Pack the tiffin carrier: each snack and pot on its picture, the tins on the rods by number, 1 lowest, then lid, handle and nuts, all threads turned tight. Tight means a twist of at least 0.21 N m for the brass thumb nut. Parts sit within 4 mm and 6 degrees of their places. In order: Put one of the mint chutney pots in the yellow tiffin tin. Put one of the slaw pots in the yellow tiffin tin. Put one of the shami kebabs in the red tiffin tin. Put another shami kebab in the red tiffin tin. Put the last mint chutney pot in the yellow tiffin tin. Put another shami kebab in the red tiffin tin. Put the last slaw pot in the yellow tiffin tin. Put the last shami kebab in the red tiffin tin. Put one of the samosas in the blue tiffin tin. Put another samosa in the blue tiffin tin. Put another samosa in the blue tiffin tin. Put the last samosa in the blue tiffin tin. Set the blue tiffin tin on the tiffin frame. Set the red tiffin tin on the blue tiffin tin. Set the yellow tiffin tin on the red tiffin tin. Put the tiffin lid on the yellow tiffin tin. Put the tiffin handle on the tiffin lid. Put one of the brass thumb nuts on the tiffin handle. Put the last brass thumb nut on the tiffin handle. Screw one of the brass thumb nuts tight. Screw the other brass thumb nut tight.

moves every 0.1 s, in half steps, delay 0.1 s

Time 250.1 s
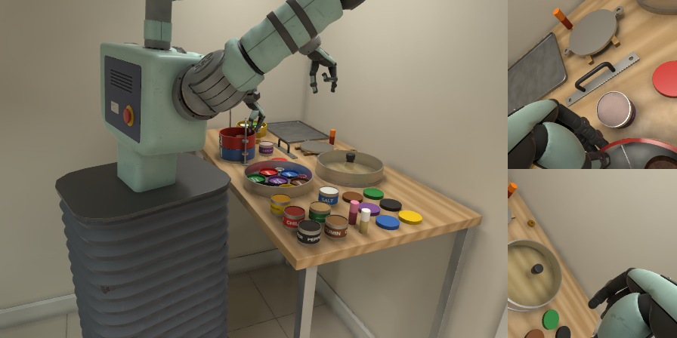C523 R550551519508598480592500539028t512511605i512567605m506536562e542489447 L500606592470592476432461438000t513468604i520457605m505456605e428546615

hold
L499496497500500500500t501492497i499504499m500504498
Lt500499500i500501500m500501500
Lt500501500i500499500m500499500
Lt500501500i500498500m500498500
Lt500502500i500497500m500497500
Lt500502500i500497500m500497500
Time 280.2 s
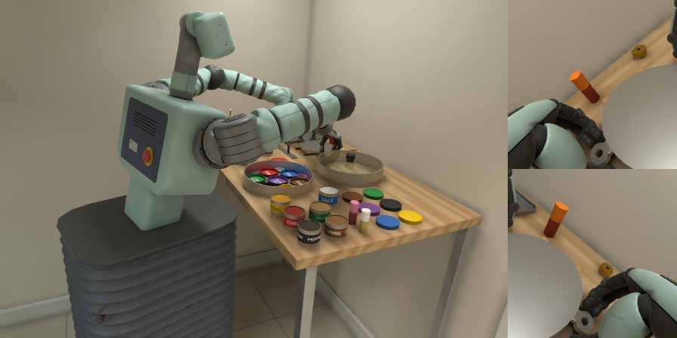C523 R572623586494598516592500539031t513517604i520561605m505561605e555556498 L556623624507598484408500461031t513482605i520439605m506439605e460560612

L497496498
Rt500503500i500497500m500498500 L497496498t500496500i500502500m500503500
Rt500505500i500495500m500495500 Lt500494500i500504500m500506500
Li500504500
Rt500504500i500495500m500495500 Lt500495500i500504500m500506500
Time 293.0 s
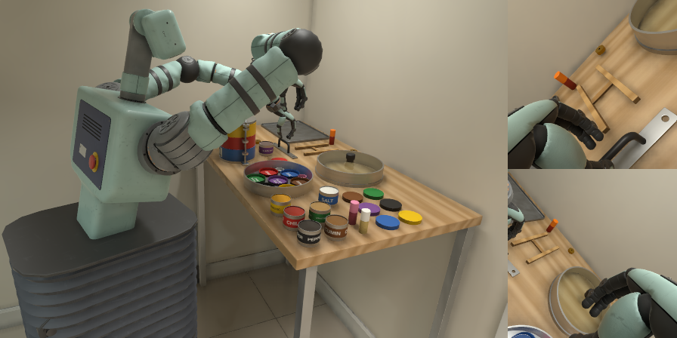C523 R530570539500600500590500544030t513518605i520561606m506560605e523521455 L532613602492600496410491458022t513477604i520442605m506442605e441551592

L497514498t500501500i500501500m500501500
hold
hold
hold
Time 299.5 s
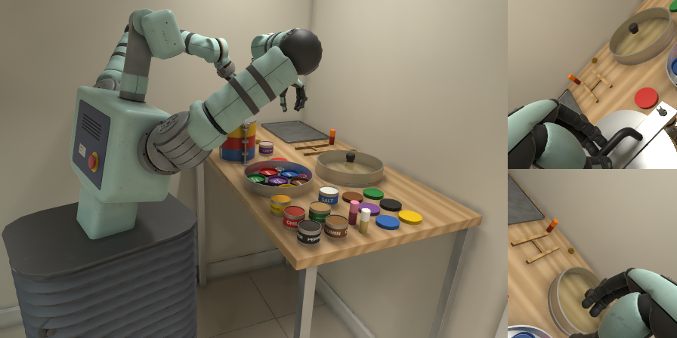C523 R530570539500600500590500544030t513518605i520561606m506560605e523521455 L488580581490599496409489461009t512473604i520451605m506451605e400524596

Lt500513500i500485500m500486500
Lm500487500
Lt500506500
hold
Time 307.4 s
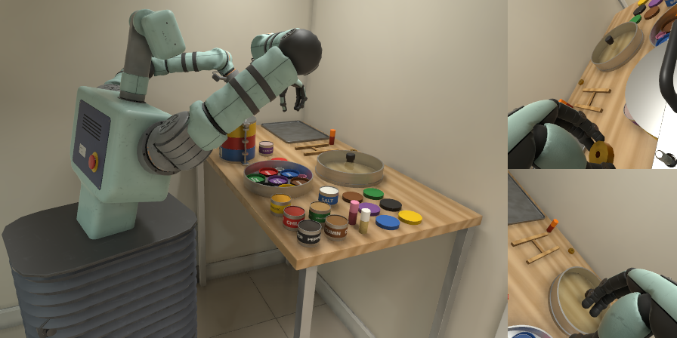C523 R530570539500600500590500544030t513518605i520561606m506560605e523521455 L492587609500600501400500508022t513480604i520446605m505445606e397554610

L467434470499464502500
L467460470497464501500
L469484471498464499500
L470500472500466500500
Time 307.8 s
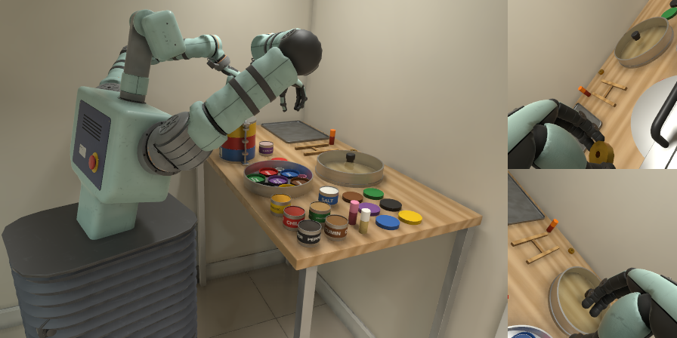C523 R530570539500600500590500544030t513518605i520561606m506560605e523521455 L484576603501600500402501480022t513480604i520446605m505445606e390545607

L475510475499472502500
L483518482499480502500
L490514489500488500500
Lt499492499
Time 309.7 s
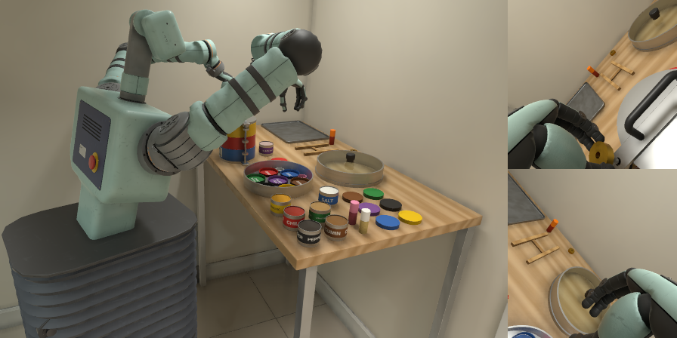C523 R530570540501600500590500544030t513518605i520561606m506560605e523521455 L480580599497600504408499460022t512480605i520446605m505445605e388543606

L501502498
L499508497502500501500
L499514497
L498514499
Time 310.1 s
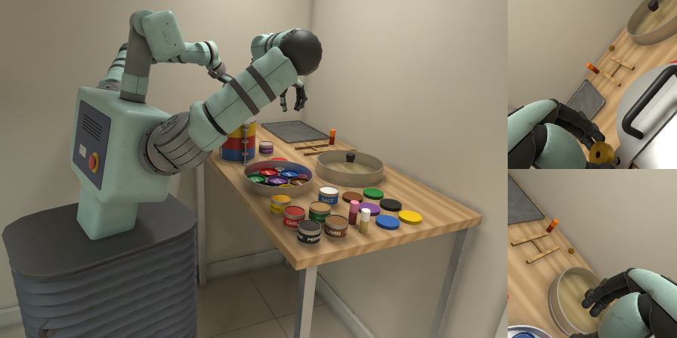C523 R530570539501600500590500544030t513518605i520561606m506560605e523521455 L480582599495600508408498460022t512480605i520446605m506445606e389543606

L498512499
L499506497
hold
hold
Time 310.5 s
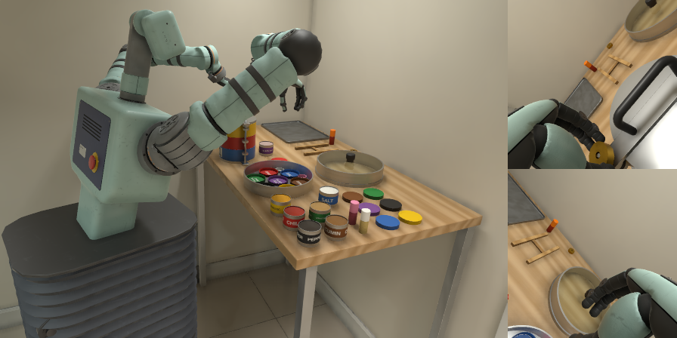C523 R530570539501600500590500544030t513518605i520561606m506560605e523521455 L480585599495600508408498460022t512480605i520446605m506446606e389544607

Rt500496500i500504499m500505500 Lt500496499i500501500m500503499
Lt501500500i500499500m500501500
Lt500501500m500499500
Lt500501500i500498500m500498500
Lt500502500i500497500m500497500
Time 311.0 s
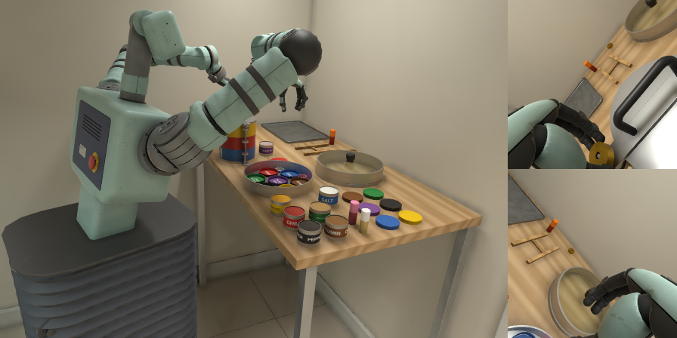C523 R530570540500600500590500544037t513515605i520564605m506565605e523521455 L480585599495600508408498460024t512482605i520446605m506445606e389544607

Lt500503500i500497500m500497500
Lt500505500i500493500m500493500
Lt500502500m500495500
Lt501500500
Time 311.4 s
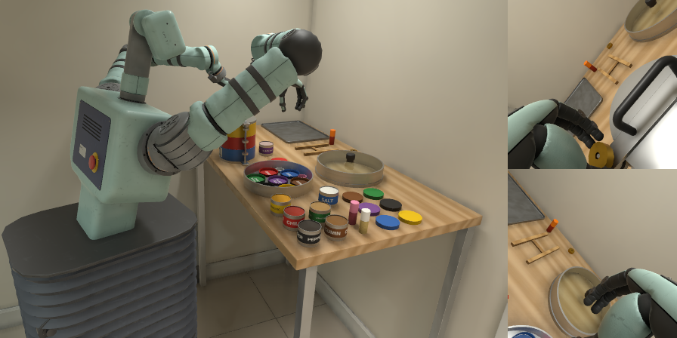C523 R530570539501600500590500544038t513514605i520564605m506565605e523521455 L480585599495600508408498460033t512486605i520440605m506439606e389544607

Lt501498500
R506498499500496500500 L499488497
R519502500498492499500 L502474497
R540510499497484498500 L516458501498496499500
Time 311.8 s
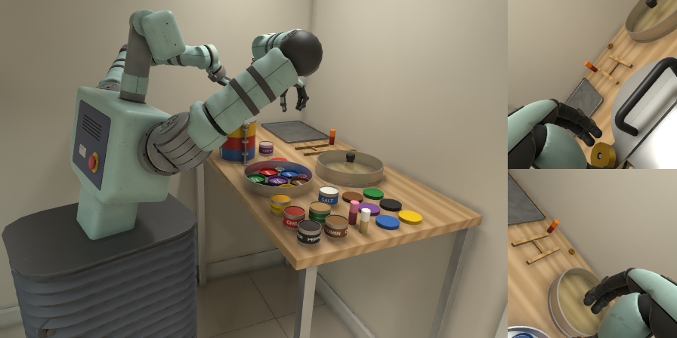C523 R531570540501600500589500546038t513514605i520564605m506565605e524522455 L480584599495600508408498460034t513484605i520437605m506438606e389544607

R563516502495474497500 L539440506497492498500
R581520503495468497500 L560436509495490497500
R585522504493466496500 L578446511495488497500e578480485
R585522504494464494500 L586458514494486494500e584480479
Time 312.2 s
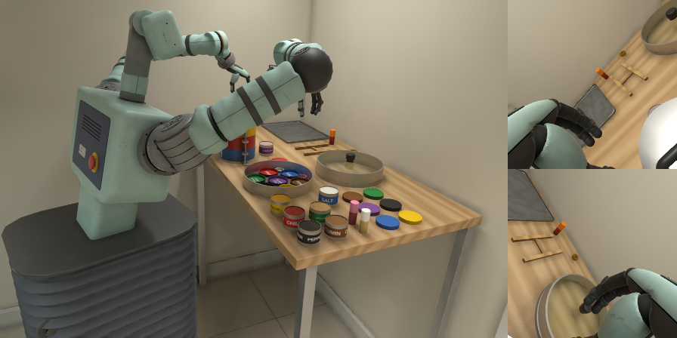C523 R546575541503600496577500563038t513514605i520564605m506565605e529530453 L491572601496600504411498454034t513484605i520437605m506438606e398540605

R585522504497464493500 L583470514495484492500e581494480
R582522504497464493500 L566480511497488493500e573502482
R582520504495464492500 L545488507498492496500
R579520505496466491500 L525492506499494497500
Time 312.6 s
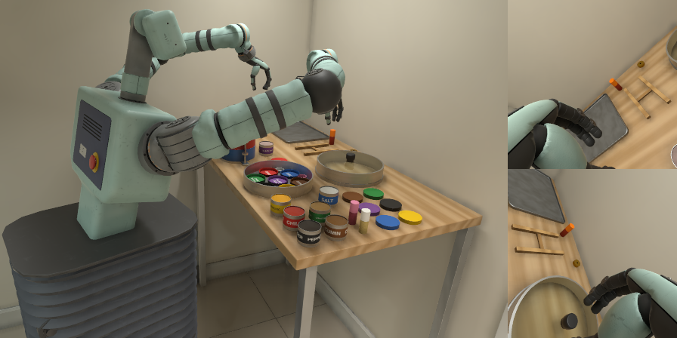C523 R566580542509599493557501582038t513514605i520564605m506565605e535540452 L508567604499600500416499446034t513484605i520437605m506438606e414537601

R575518505498468492500 L508496503
R562514503497472493500
R541510502499480494500
R521504501500490496500
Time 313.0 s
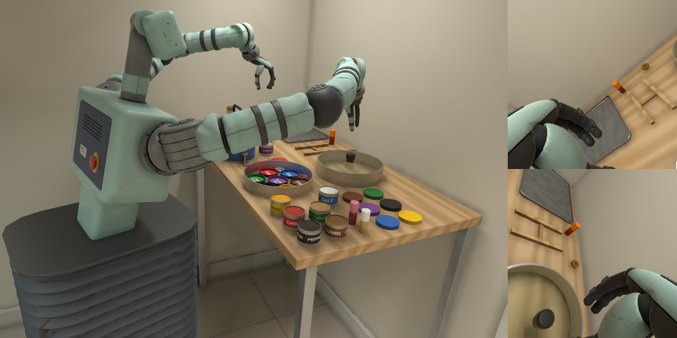C523 R582584543515599493537501593038t513514605i520564605m506565605e537549457 L510566604499600500417499444034t513484605i520437605m506438606e418537600

R506498499
hold
hold
hold
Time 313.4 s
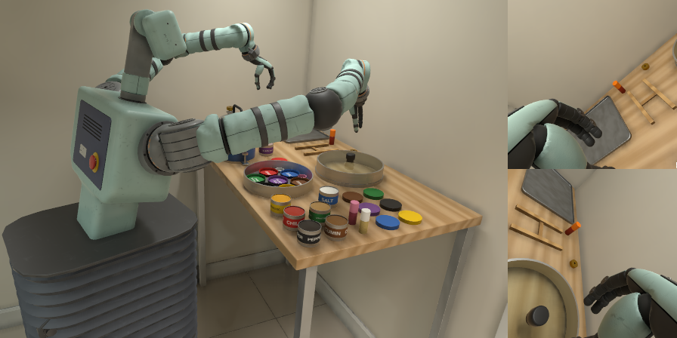C523 R583585543516599494535500594038t513514605i520564605m506565605e537551458 L510566604499600500417499445034t513484605i520437605m506438606e418537600

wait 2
R497498498500498500500
hold
L497496501
hold
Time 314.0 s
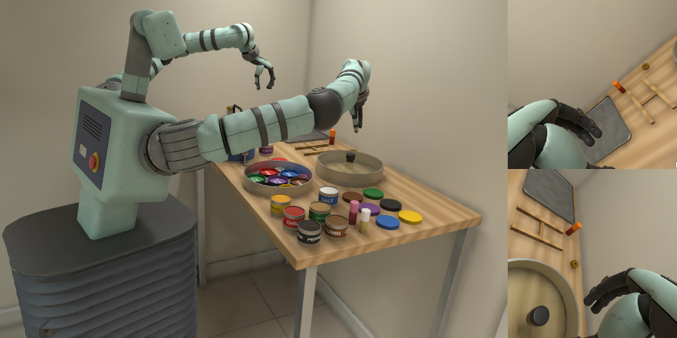C523 R583585543516599494534500594038t513514605i520564605m506565605e537551458 L510566605499600500417499445034t513484605i520437605m506438606e418537600

hold
L497498498 B501500501
B508497511
R497496501 B520492527
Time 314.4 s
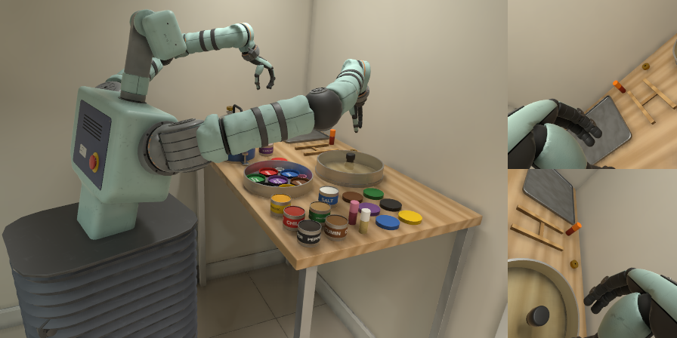C523 R583585544516599494534500594038t513514605i520564605m506565605e538551458 L510566605499600500417500444034t513484605i520437605m506438606e417537600

B533488544
B542485554
B544485557
B539487551
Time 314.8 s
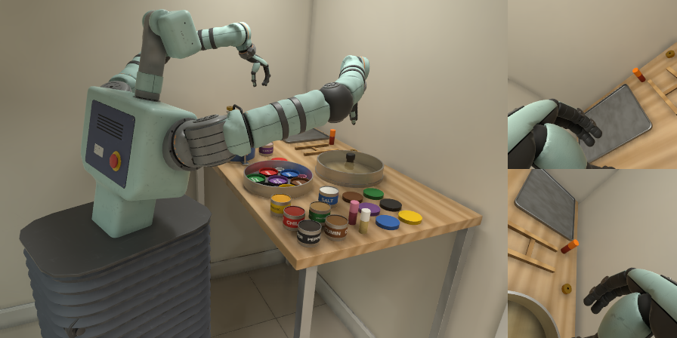C523 R587585569517599496522500597038t513514605i520564605m506565605e551552480 L506566621499600500424499435034t513484605i520437605m506438606e416538605

B530490538
B516494521
hold
hold
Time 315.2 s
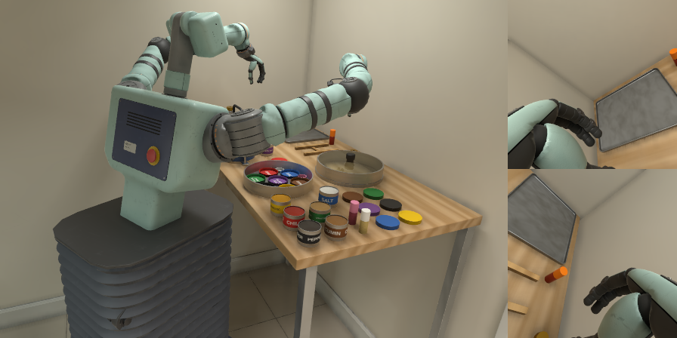C523 R588586596517599498511501599038t513514605i520564605m506565605e563551500 L502567638499600499433499426034t513484605i520437605m506438606e412537610

hold
hold
hold
hold
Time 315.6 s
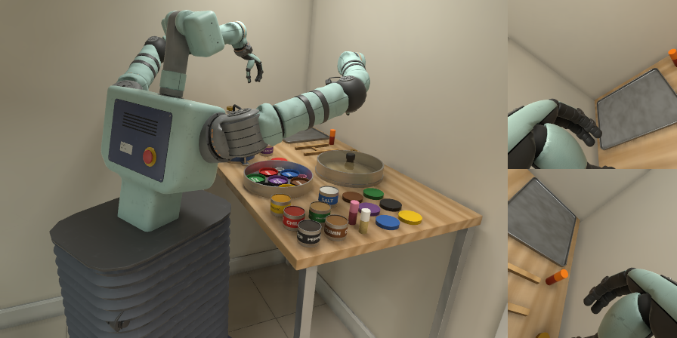C523 R587585594517598498511500599038t513514605i520564605m506565605e563551501 L501566636500600500432500426034t513484605i520437605m506438606e412537610

hold
hold
hold
R498500499
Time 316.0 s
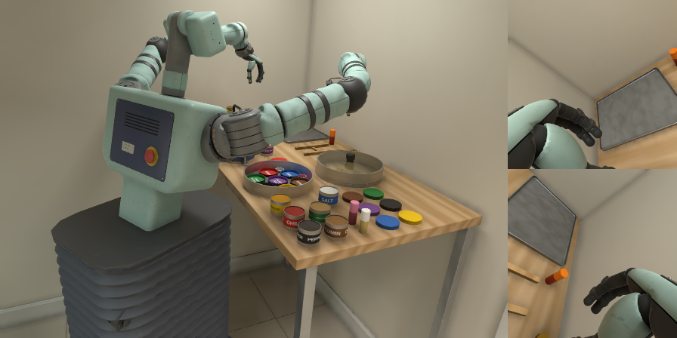C523 R587585595517599498511500599038t513514605i520564605m506565605e563551501 L501566636500600500432500426034t513484605i520437605m506438606e412537610

R506510501
R516520505
R526538507
R534556510
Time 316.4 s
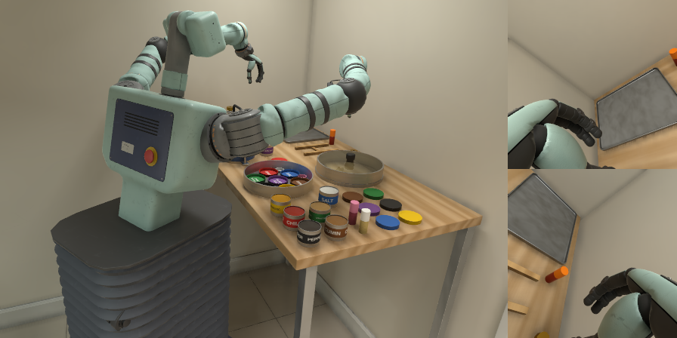C523 R589588595517599498511500599038t513514605i520564605m506565605e563553502 L501567637499600500432499426034t513484605i520437605m506438606e413538610

R535574512
R531582510501502498500
R522578507
R512566503
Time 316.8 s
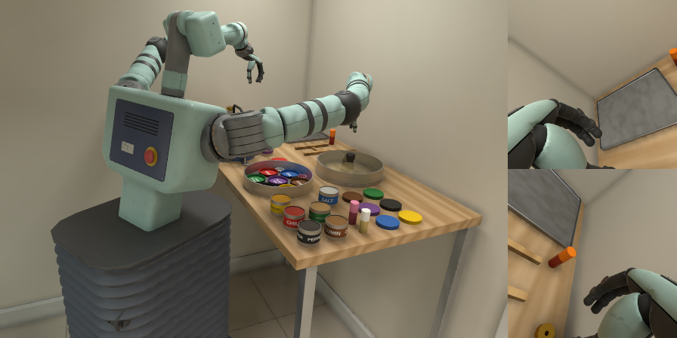C523 R597604598517599498511500599038t513514605i520564605m506565605e562563507 L501566636500600500432499426034t513484605i520437605m506438606e412538610

R506548499
R499530497500500500500
R498510496
hold
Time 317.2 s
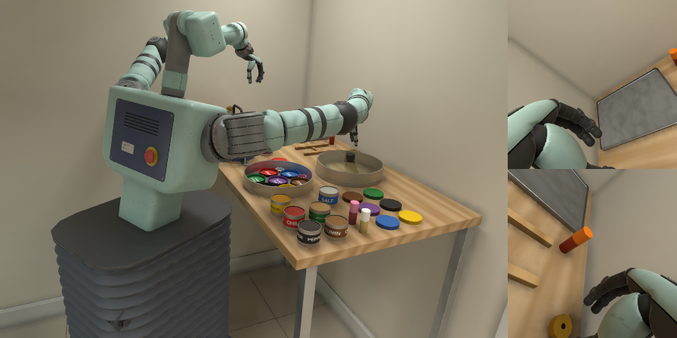C523 R599616599517599498511500599038t513514605i520564605m506565605e561569509 L501566636500600500432499426034t513484605i520437605m506438606e412537610

R497496498
hold
R497500498
R495516497
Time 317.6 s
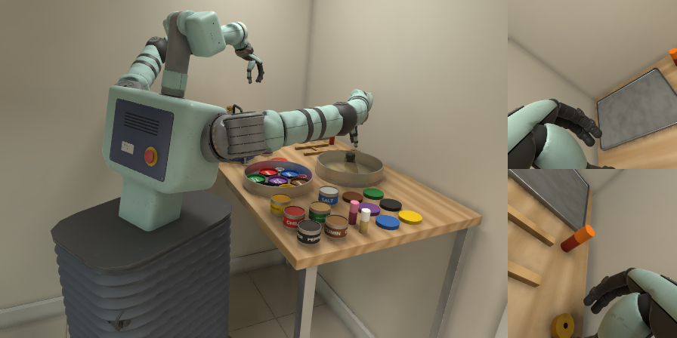C523 R599616599517599498512500599038t513514605i520564605m506565605e561570509 L501566636500600500432499426034t513484605i520437605m506438606e412537610

R495532497
R495532497
R498528496
R498514496e494506510
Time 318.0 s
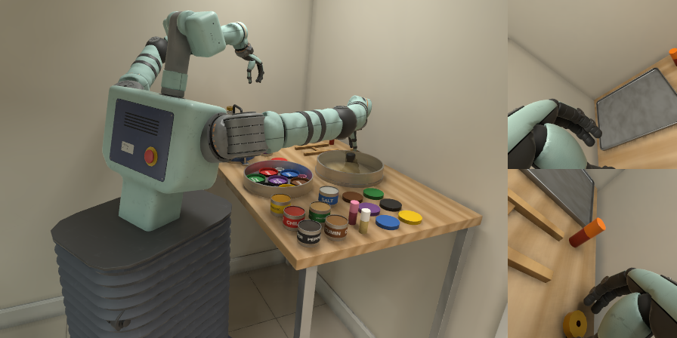C523 R599622599517599498512500599038t513514605i520564605m506565605e561573509 L501566636499600500432499426034t513484605i520437605m506438606e412537610

hold
hold
hold
R497496498
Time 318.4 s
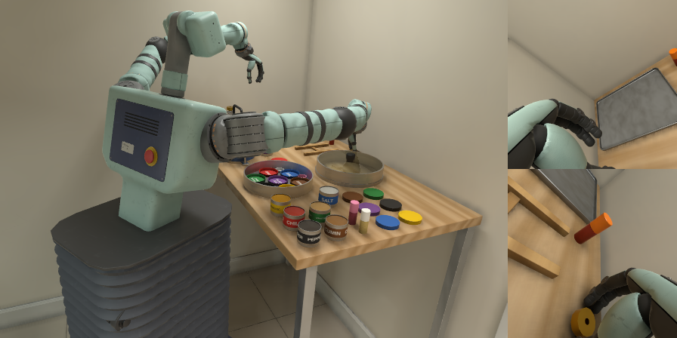C523 R599624599517599498512500599038t513514605i520564605m506565605e561573510 L501566636500600500432499426034t513484605i520437605m506438606e412537610

hold
Rt500506500i500496500m500496500
hold
Rt500506500i500496500m500496500
Rt500505500i500496500m500496500
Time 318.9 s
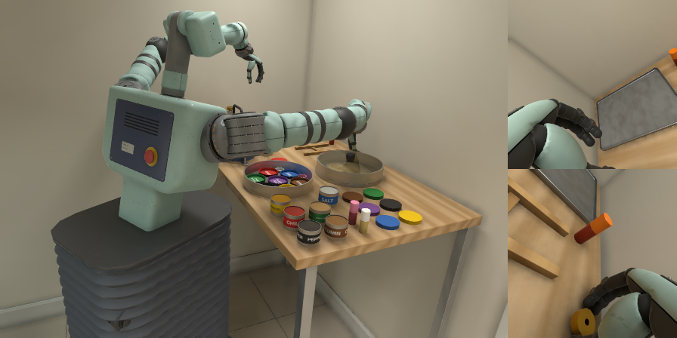C523 R599624599517599498511500599031t513518605i520562605m506562605e561573510 L501566636500600500432499426034t513484605i520437605m506438606e412538610

Rt500504500m500496501
Rt500504500i500497501m500496501
Rt500499500i500496500m500495500
Rt500503499i500499500m500498499
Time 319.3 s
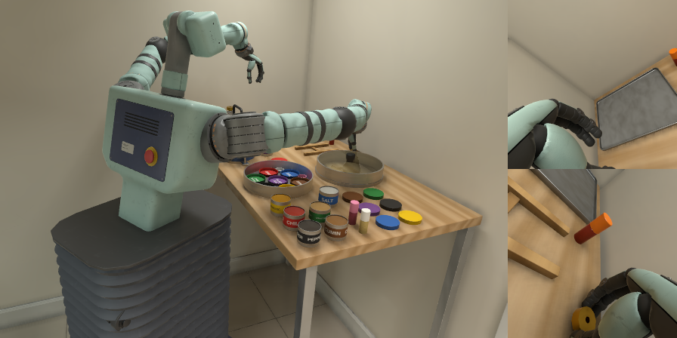C523 R599624599517599498512500599024t513522605i520559605m506558606e561573510 L501566636500600500432499426034t513484605i520437605m506438606e412537610

Rt501508498i500498499m500498498
Rt501511497
R495490497i499497500m499496499
R495478497t500508498i499496499
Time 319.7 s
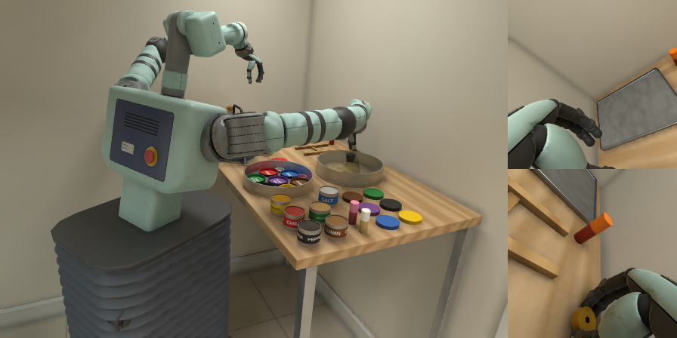C523 R599624599517599498512500599022t513523604i520558605m506558605e561573510 L501566636500600500432499426034t513484605i520437605m506438606e412538610

R490460496501498498500
R485440498501496498500
R475422498500494500500
R461412502500494500500
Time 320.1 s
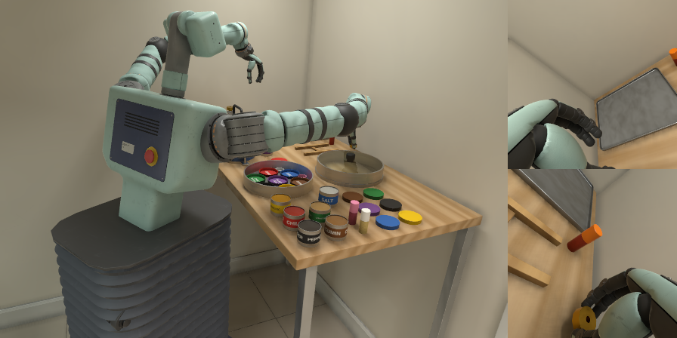C523 R598617599518598499510500600022t513523604i520558605m505557606e562569508 L501566636499600500432499426034t513484605i520437605m506438606e412537610

R451410502500492500500
R441412503500488500500
R434418503500488500500e492456502
R427424506499488502500
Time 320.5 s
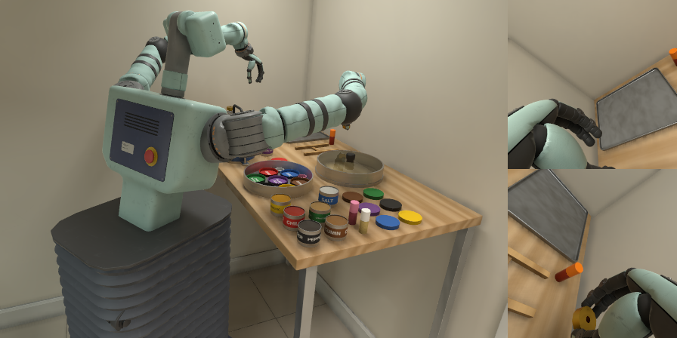C523 R588598600518598500503499600022t513523604i520558605m505557606e562559506 L501566636499600500432499426034t513484605i520437605m506438606e412537610

R423428506499488502500
R420434507500488500500
R416440506500488500500
R412446508500488500500
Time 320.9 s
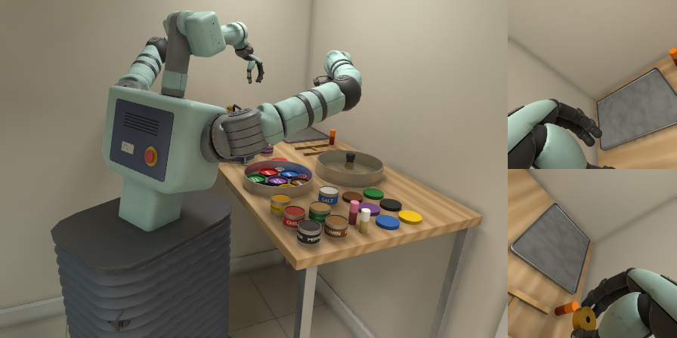C523 R571583602518598501494500600022t513523604i520558605m505557606e560550506 L501566636499600500432499426034t513484605i520437605m506438606e413538610

R409450509500488500500
R405456509499490502500
R405464509499492502500e475474525
R405470509500494500500e471474524
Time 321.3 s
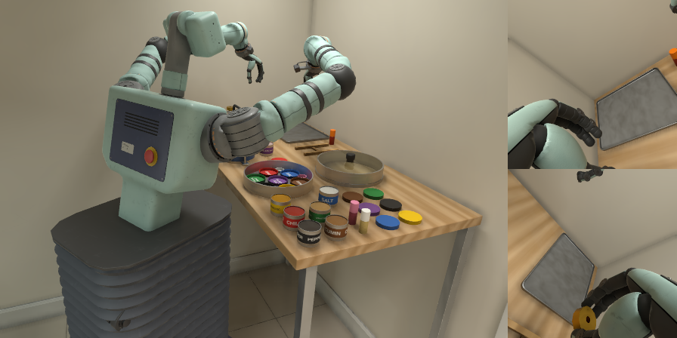C523 R551572604518598502486500599022t513523604i520558605m505557606e556544509 L501566636499600500432499426034t513484605i520437605m506438606e413538610

R413478507500496500500e471476524
R426486505500496500500
R443490504
R461494502
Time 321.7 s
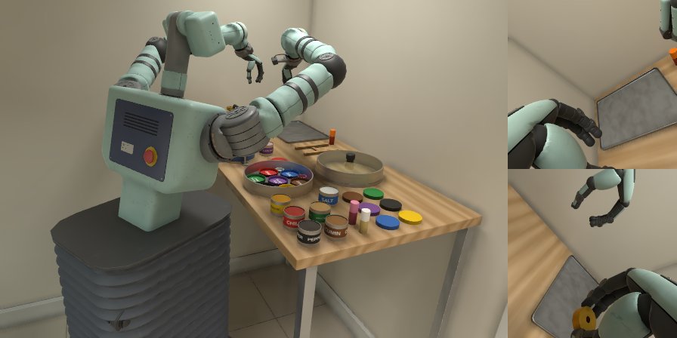C523 R532568607518598503482500598022t513523604i520558605m505557606e550538513 L501566637500600500432499426034t513484605i520437605m506438606e413538610

R479496499
R492496497
R498498496
hold
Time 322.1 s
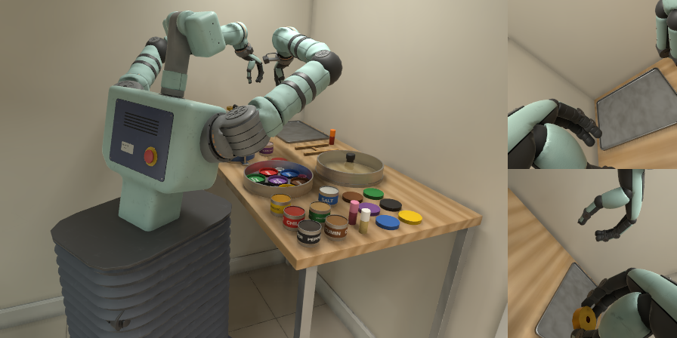C523 R527567607518598503482500598022t513523604i520558605m505557606e548536515 L501566637500600500432499426034t513484605i520437605m506438606e413538610

hold
R499496497
hold
B495504495
B486511487
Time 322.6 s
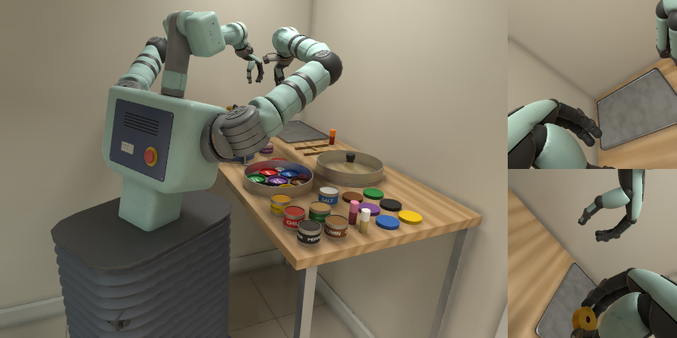C523 R527568607518598503482500598022t513523604i520558605m505557606e548536515 L501567637499600500432499426034t513484605i520437605m506438606e413538610

B476518478
B467524470
B460530463
B455535458
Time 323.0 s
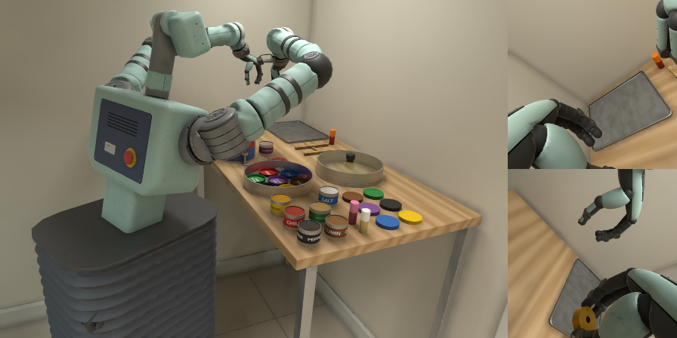C523 R522567596518598502489500599022t513523604i520558605m505557606e538536504 L498566627499600500427499432034t513484605i520437605m506438606e408537608

Rt499507499m501495498 B452538455
B451538454
B452537456
B455535458
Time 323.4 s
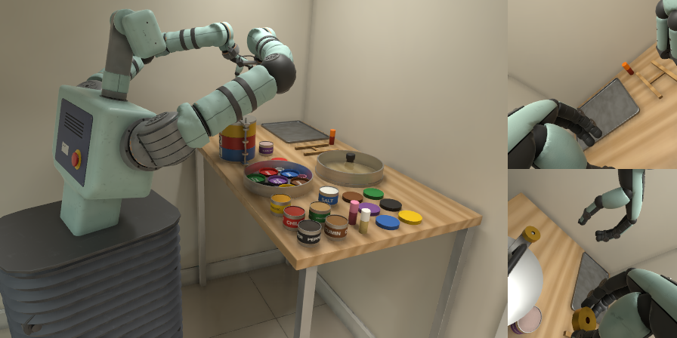C523 R510567577518598499503500600022t512523605i520557605m506557605e514536484 L491566611499600500418499443034t513484605i520437605m506438606e400537604

B460531462
Rt502508498m500496499 B466526469
B475520477
B484512485
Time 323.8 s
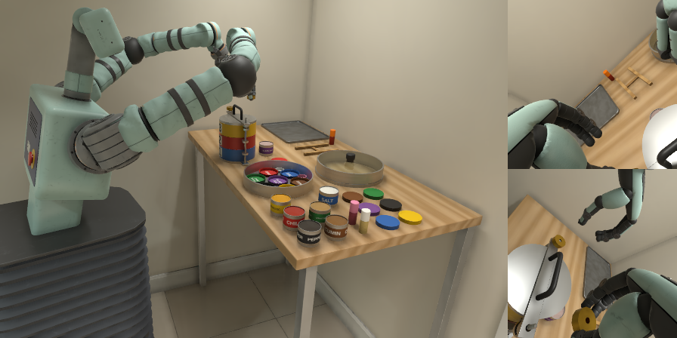C523 R499567564518598497513500599022t511522605i520557605m506557605e491537470 L483566600500600500413500451034t513484605i520437605m506438606e392538602

hold
hold
hold
hold
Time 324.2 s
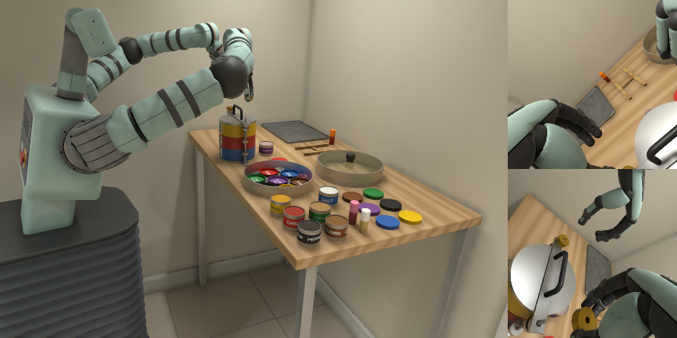C523 R497568561518598497516500599022t512523605i520557605m506557605e486537467 L483567597499600500412499453034t513484605i520437605m506438606e391538601

hold
hold
hold
hold
